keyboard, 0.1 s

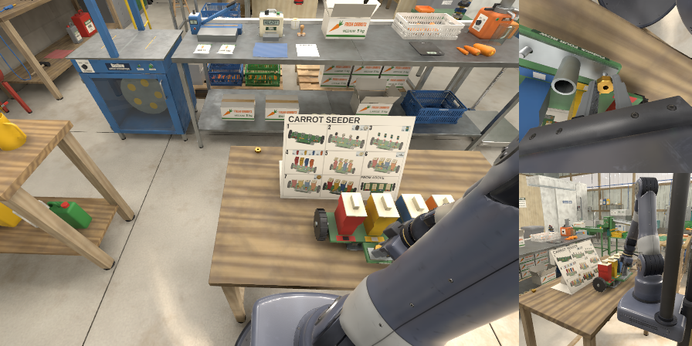R 330 618 253, -16 97 18, -77 -1 -64, 24. Base. Camera 716, 0 76 65, 100 0 0

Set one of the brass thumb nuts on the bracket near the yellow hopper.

> f2 x24
